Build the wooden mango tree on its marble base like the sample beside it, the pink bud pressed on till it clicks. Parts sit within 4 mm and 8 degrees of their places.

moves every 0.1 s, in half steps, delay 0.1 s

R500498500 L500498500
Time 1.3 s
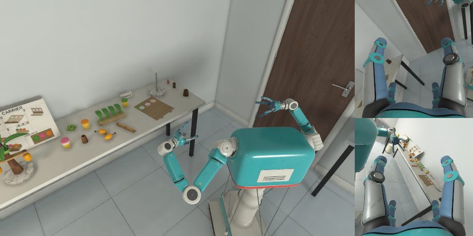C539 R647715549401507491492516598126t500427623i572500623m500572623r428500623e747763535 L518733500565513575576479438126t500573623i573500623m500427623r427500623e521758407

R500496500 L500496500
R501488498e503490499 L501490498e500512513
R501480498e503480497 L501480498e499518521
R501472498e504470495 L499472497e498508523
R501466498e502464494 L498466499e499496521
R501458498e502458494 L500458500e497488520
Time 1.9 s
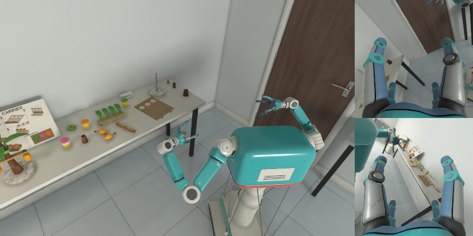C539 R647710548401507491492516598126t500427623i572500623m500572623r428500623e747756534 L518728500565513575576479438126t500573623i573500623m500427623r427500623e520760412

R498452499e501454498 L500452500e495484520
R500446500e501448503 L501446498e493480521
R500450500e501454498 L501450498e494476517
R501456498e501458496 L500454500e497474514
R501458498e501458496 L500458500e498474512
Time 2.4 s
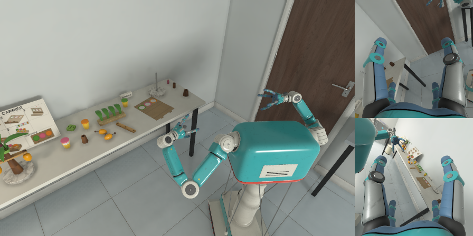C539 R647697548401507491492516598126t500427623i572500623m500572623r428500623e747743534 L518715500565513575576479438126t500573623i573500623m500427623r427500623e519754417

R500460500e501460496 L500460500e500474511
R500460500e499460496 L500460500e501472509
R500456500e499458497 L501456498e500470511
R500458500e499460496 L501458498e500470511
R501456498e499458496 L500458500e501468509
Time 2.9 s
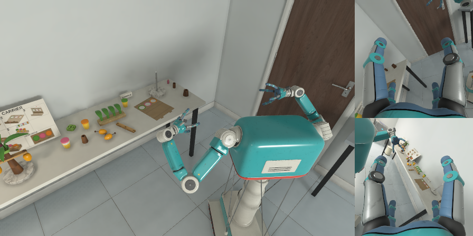C539 R647686549401507491492516598126t500427623i572500623m500572623r428500623e748732533 L518704500565513575576479438126t500573623i573500623m500427623r427500623e518745420

R501454498e501456498 L500454500e499466510
R498456499e501458498 L500456500e499468510
R498460499e501460498 L500460500e501470509
R500458500e501460498 L500456500e501468509
R503458499e501460496 L501456498e501468509
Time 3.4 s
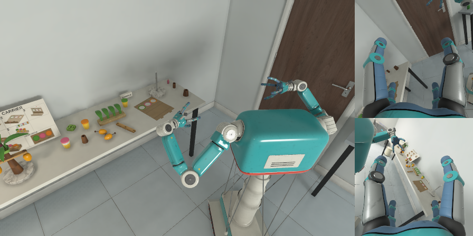C539 R647675548401507491492516598126t500427623i572500623m500572623r428500623e748720533 L518693500565513575576479438126t500573623i573500623m500427623r427500623e518736423

R501456498e501458498 L501456498e501466509
R500454500e500456500 L500456500e500466511
R500456500e501458498 L500458500e501466509
R500458500e501460498 L500458500e501466509
R501458498e501460498 L501458498e501468509
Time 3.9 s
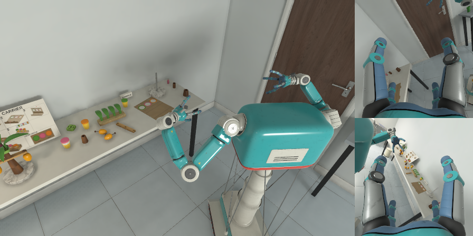C539 R647663549401507491492516598126t500427623i572500623m500572623r428500623e748708532 L518681500565513575576479438126t500573623i573500623m500427623r427500623e518727425

R500458500e501460498 L499458497e500468511
R500456500e500460500 L498456499e500466511
R500456500e500460500 L500454500e499466510
R501460498e501462498 L500458500e501468509
R501460498e501462498 L500460500e503468510
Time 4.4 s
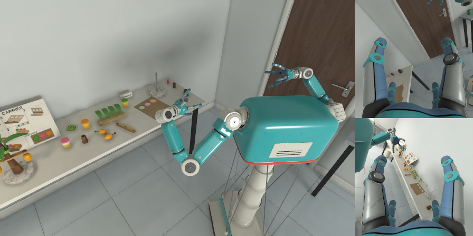C539 R647652549401507491492516598126t500427623i572500623m500572623r428500623e748697532 L518670500565513575576479438126t500573623i573500623m500427623r427500623e517717428

R501458498e501460498 L501458498e502468511
R500458500e501458498 L501458498e502468513
R500462500e501462496 L500462500e504470514
R500468500e502468494 L500468500e508474513
R499478497e501478496 L500478500e508484513
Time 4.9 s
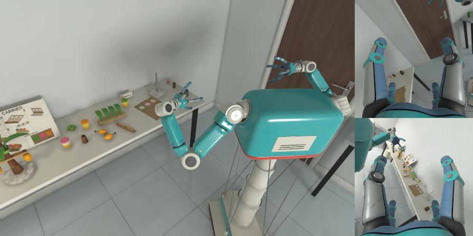C539 R647642549401507491492516598126t500427623i572500623m500572623r428500623e748686531 L518660500565513575576479438126t500573623i573500623m500427623r427500623e518709432

R499486497e501488498 L501486498e504496514
Le500502511
hold
hold
hold
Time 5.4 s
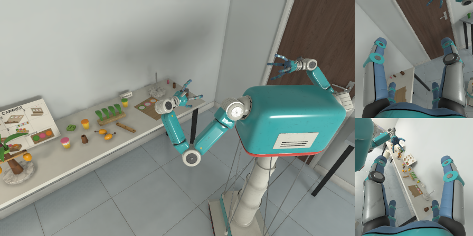C539 R647640549401507491492516598126t500427623i572500623m500572623r428500623e748685531 L518658500565513575576479438126t500573623i573500623m500427623r427500623e519708434

B506500494
B518500481
L501498509 B532499464
R503502516 L502500518 B544499450
B552499442
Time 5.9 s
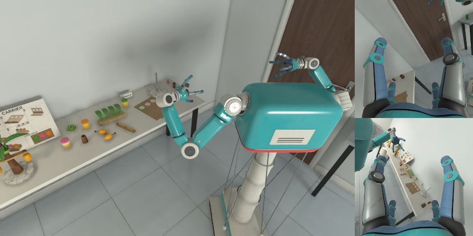C539 R655640560400507499500516599126t500427623i572500623m500572623r428500623e754685535 L522658522570513570571479432126t500573623i573500623m500427623r427500623e517708456

L497498501 B555499435
R499496496 B551497440
B542497452
B530496470
R496494492 L498496489 B515494494
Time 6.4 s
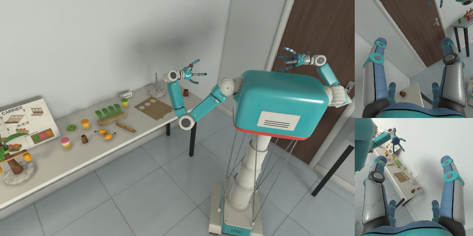C539 R673640581402507519520516597126t500427623i572500623m500572623r428500623e765685534 L535658571583513553555479419126t500573623i573500623m500427623r427500623e517708506

R493494489 B507493508
B510493507
B518494505
B525494511
B532496520
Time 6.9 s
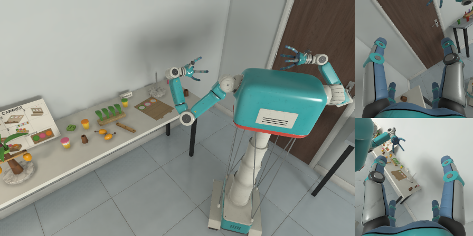C539 R677640587402507521522516596126t500427623i572500623m500572623r428500623e767685540 L539657579584513552554479418126t500573623i573500623m500427623r427500623e519708516

B539497523
B546498525
L501498498 B551499527
B556500528
B562501527
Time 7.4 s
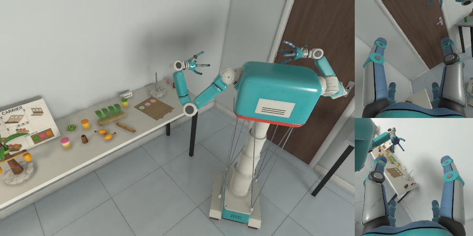C539 R681640612402507520520516597126t500427623i572500623m500572623r428500623e773685567 L543658603584513553555479419126t500573623i573500623m500427623r427500623e525708540

L499498504 B566502525
B568503523
B570504521
B571505517
L500498500 B571505513
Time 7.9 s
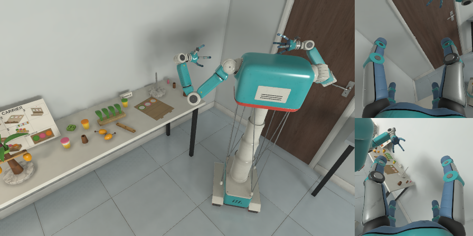C539 R686640651401507515516516597126t500427623i572500623m500572623r428500623e779685609 L548657635581513557559479422126t500573623i573500623m500427623r427500623e533708571

B570505509
B569505505
B566505501
B562505498
B557505495
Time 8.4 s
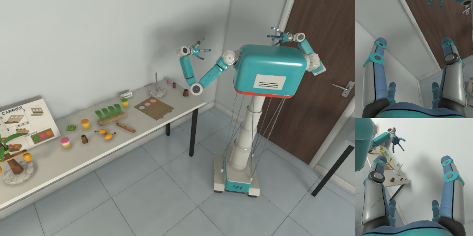C539 R688640689401507510511516598126t500427623i572500623m500572623r428500623e783685651 L552658667578513561562479424126t500573623i573500623m500427623r427500623e539708601

B552505493
B547505491
B540505487
B533504483
B526504481
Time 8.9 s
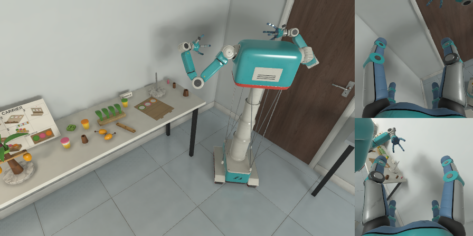C539 R689640713401507507508516598126t500427623i572500623m500572623r428500623e785685678 L553658687577513563564479426126t500573623i573500623m500427623r427500623e543708621

B519504480
B511504480
B504504484
B502503496
B501502507
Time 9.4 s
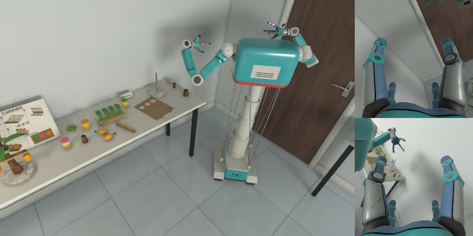C539 R692640717401507511512516598126t500427623i572500623m500572623r428500623e787685679 L555658695579513561562479424126t500573623i573500623m500427623r427500623e543708630

B501502514
B501502522
B501503526
L499498496 B501503530
B501504533
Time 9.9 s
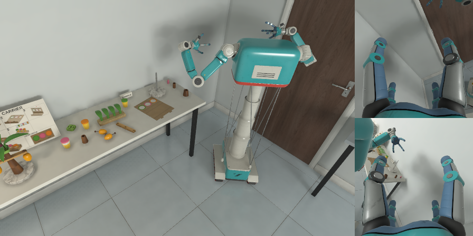C539 R686640719400507504505516599126t500427623i572500623m500572623r428500623e784685688 L552657687574513566567479429126t500573623i573500623m500427623r427500623e544708622

R497498501 B501505536
B501505540
B501506543
B501507546
L498498499500498500500 B501508550
